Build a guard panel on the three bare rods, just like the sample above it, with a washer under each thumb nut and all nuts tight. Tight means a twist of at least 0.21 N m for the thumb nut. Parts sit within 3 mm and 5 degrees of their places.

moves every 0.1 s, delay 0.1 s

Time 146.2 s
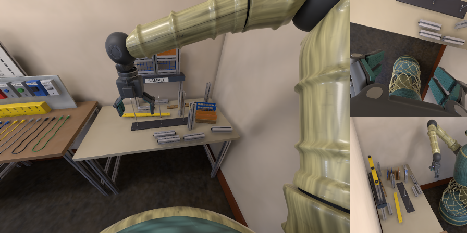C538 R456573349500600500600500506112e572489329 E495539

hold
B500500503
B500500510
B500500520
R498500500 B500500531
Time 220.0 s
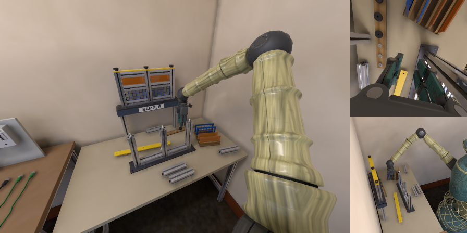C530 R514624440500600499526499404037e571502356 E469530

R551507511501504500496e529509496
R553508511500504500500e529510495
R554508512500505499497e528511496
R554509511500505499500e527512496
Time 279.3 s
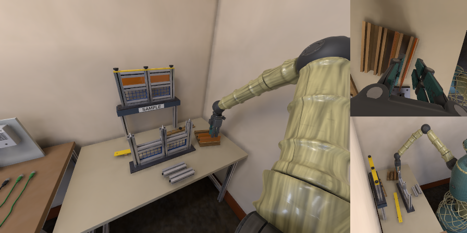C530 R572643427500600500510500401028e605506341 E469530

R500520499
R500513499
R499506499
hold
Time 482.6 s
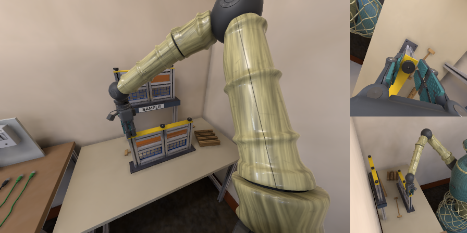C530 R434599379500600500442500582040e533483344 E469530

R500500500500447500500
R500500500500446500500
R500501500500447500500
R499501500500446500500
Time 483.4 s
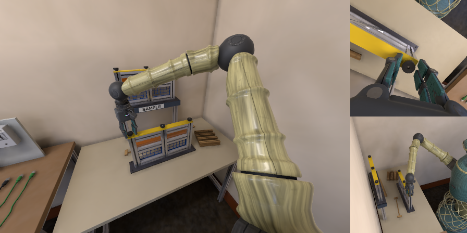C530 R434599379500600500419500441040e548505363 E469530

R500500500500447500500
R500501500499447500500
R500501500499447500500
R499500500500446500500
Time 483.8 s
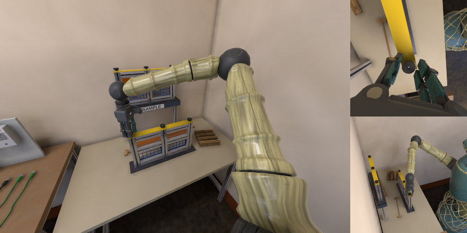C530 R434599379500600500496500400040e551514369 E469530

R499500499500447500500
R500500499500447500500
R500500500500447500500
R500500500500447500500
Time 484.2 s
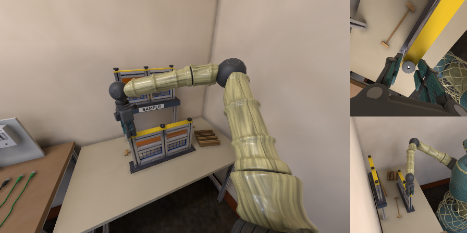C530 R434599379500600500570500428040e553522374 E469530

R500500500500447500500
R500500499500447499500
R500500499500448500500
R499500500500450500500
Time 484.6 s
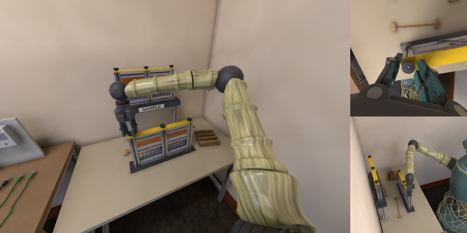C530 R434599379500600500600500501040e554529377 E469530

R500500500500450500500
R500501499500449500500
R499500499500449500500
R499500500500456500500
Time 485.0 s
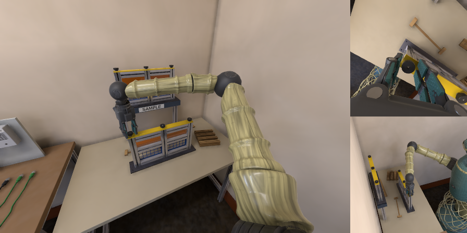C530 R434599379500600500577500564040e555535379 E469530

R500500500500468500500
R500500500500481500500
R500500500501492500500
hold
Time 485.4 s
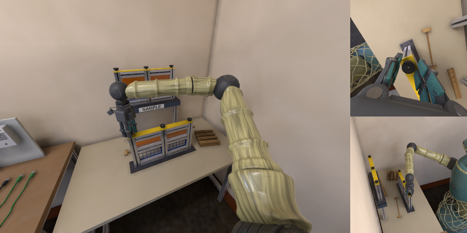C530 R434599379500600499527501596040e554538380 E469530

R500499499500500500500
R500499499500500500479
R500500500
hold
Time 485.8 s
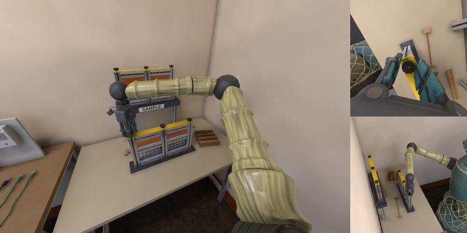C530 R434599379500600500526500597040e555538380 E469530

hold
R500500500500504500500
R500500500500512500500e499500500
R500500500500523500500
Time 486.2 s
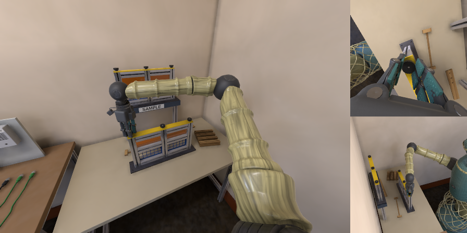C530 R434599379500600500528500596029e555538380 E469530

R500500500500537500500
R500500500500547500500
R500500500500551500500
R500500500500552500500
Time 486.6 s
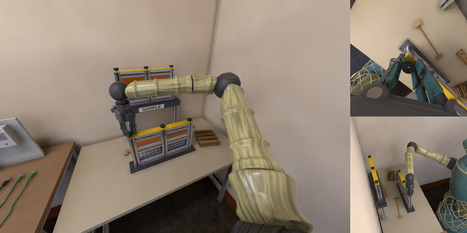C530 R434599379500600500571500570029e554535379 E469530

R500500500500551500500
R500500500500550500500
R500500500500553500500e499488495
R500500500500553500500
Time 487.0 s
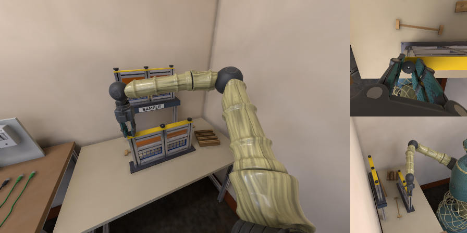C530 R434599379500600500600500510029e554529377 E469530

R500500500500553500500
R500500500500554500500
R500500500500554500500
R500499500500554500500
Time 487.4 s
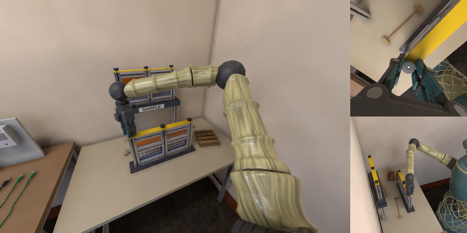C530 R434599379500600500569500428029e553523374 E469530

R500499500500553500500
R500499500500553500500
R500499500500554500500
R500499500500554500500
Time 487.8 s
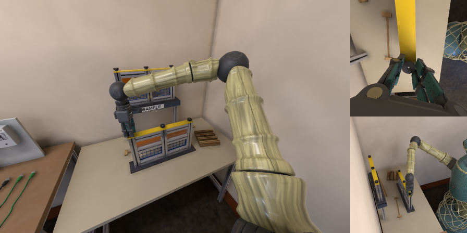C530 R434599379500600500495500400029e551514369 E469530

R500499499500553500500
R500499499500552500500
R500499499500553499500
R499499499500554499500
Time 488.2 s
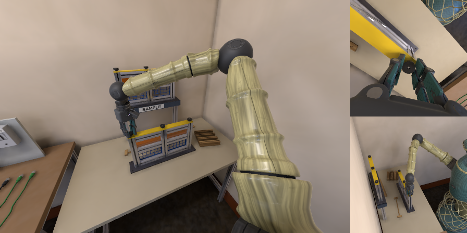C530 R434599379499600500424499435029e548505364 E469530

R499499499500554500500
R499499499500553500500
R499499499500553499500
R499499499500553499500
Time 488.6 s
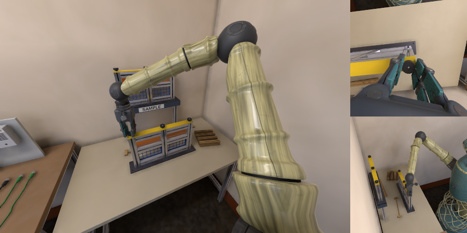C530 R434599379499600500401499510029e543495356 E469530

R499499499500554499500
R499498499500550499500
R499498499500537499500
R499498499500524500500
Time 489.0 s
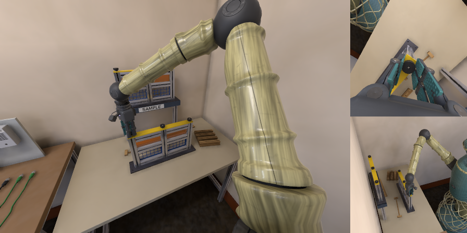C530 R434599379500600500437500578029e535485346 E469530

R499498499500511500500
hold
R498498499500500500500
R499498499
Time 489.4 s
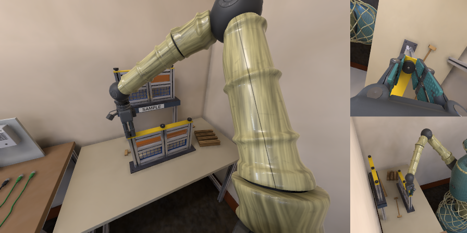C530 R434599379500600500456500590029e532482342 E469530

R499498499500500500514
R499498499500500500511
hold
hold
R500501500500498500500
